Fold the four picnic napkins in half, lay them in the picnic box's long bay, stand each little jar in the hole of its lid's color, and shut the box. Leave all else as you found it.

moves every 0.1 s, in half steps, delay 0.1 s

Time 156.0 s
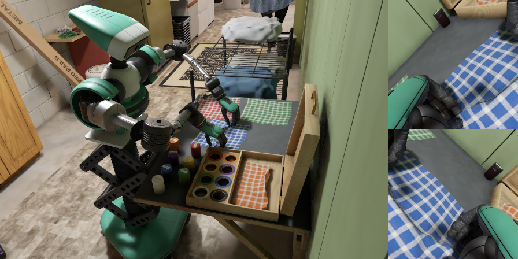C533 R510707528504600503599497485033t516522625i521571625m504570625r487571622l472573609e458638451 L529707571502600494420505560003t516460623i521443625m504441624r488445621l472443609e466636658

R498490501t499499500 L496490501502500501500t499509501i500494501m500496501r500491500l500492500
Ri500502500r500502500l500502500 Lt500506501i500496501m500497501r500494500l500494500
R498498501 L498498501500500500500t500507500i500494500m500495500r500493500l500493500
Rt500499499i500502500m500502500r500502500l500502500 L498500501t500503500i500498500m500498500r500498500l500498500
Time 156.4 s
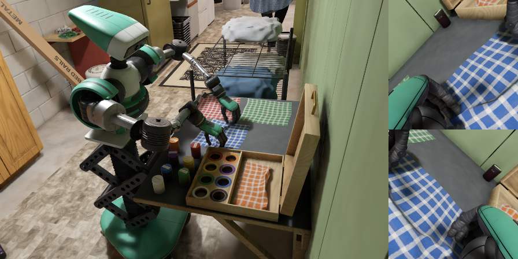C533 R510706528504600503599496485036t515521625i521572625m504572625r487573622l472575609e458637451 L529706571501600495420504560016t515468624i521438626m504438625r487437621l472435609e466636659

R499498502 L496500501t500506500i500494500m500494500r500494500l500494500
Rt500498500i500502500r500502500l500502500 Lt500503500i500498500m500498500r500498500l500498500
R496500501m500501500 L496498501t500506500i500494500m500494500r500494500l500494500
R496500501m500501500l500502500 L497500503t500502500i500498500m500498500r500498500l500498500
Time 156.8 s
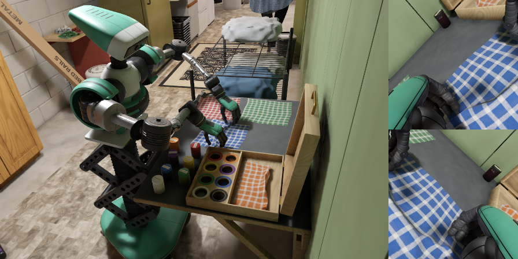C533 R509706529504600503599496485040t515519624i521574625m504574625r487575622l472577609e458637451 L528705571501600495420504560026t515473624i521433625m504433625r487432621l472430609e465636659

R498502501l500501500 L499502502t500505500i500496500m500496500r500496500l500495500
R499506502 L498506501l500497500
R498510501 L500508500
R500510500 L500510500i500499500m500499500r500499500
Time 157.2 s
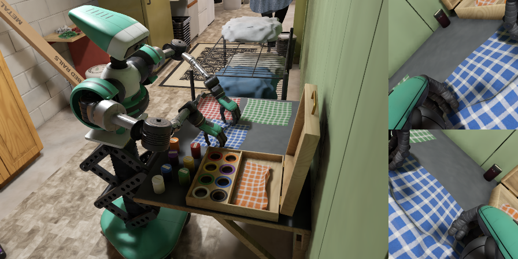C533 R509707529504600503599496485041t515519625i521575625m504575625r487576622l472578609e458637451 L528706571501600495420504560035t515478624i521429625m504429625r487428622l472425609e465636659

R500508500 L500510500
R500506500 L498508501
hold
hold
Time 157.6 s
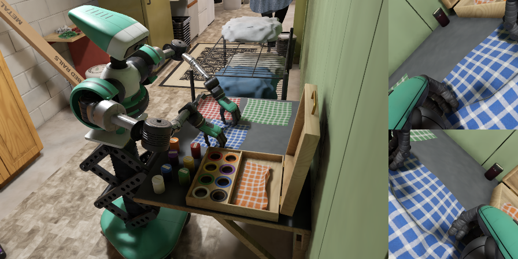C533 R509708529504600503599496485041t515519625i521575625m504575625r487576622l472578609e458638451 L528707571502600495420505560035t514478624i521428625m504428625r487427622l472425609e465636659

R502506499t501499500 Lt501500501
Lt501501501
Rt501501500r500498500l500498500 Lr500501500l500501500
Ri500499500m500499500r500499500l500499500 L502506499t501500500i500501500m500501500
R502506499t501503500i500498500m500498500r500498500l500498500 Lr500502500l500502500
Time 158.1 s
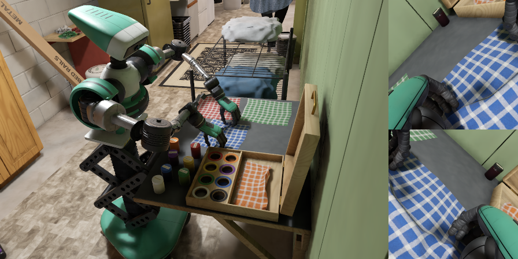C533 R509708529504600503599497485041t515518624i521575625m504575625r487575622l472577609e458638451 L528707571501600495420504560035t514478624i521428625m504428625r487428622l472426609e465636659

R503506497t501505500r500495500l500495500 L502506499t501495499i500503499r500506500l500506500
Rt500502500m500498500r500498500l500498500 L502506499t501498500i500502500m500502500r500502500l500502500
R506506498t500504500i500499500r500496500l500495500 L504506499t501497500m500501500r500504500l500504500
Rt501512498i499495499m500497499r500497500 Lt501491499i500503500m500502500l500503500
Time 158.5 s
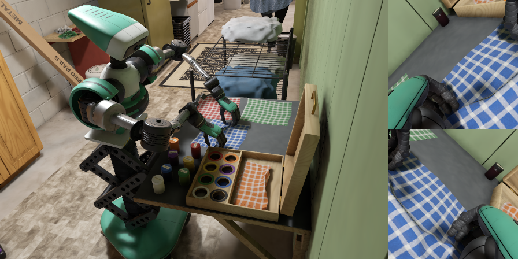C533 R509708529504600503599497485039t515518625i521573625m504573625r487571622l472573609e458638451 L528707571501600495420504560033t514478624i521430625m504430625r487432622l472429609e465636659

R506506498t502520496i499491499m500496499 L504506499t501496500i500502500m500502500r500499500l501500500
R507506496t502522495i500491498m500495498r500498500l500498500 L503506497t501494499i500502499r500503500l500503500
Rt501517496i500493499m500495499r500497500l500497500 L505506496t501488498i500505499m500503499r500504500l500503500
R506502498t500509498i500495499m500495500r500496500l500496500 L506506498t502486497i500505499m500503499
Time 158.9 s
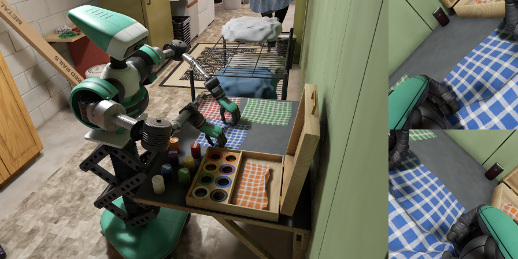C533 R510708529504600503599497485014t516536621i521564624m504568624r487568622l472570609e458638451 L528707571501600495420504560032t514479624i521433625m504432625r487434622l472432609e466636659

R504500499i500496499r500496500l500496500 L506506498t502481496i500506499m500504499
R504500499t500503500i500496500m500496500r500496500l500496500 Lt501487497r500501500l500502500
Rm500496500r500496500l501496500 L503502497t499505502i500498501m500500501r500498500l500498500
R502502499i500497500m500496500r500496500l501496500 Lt499507502i500497501r500501500l500501500
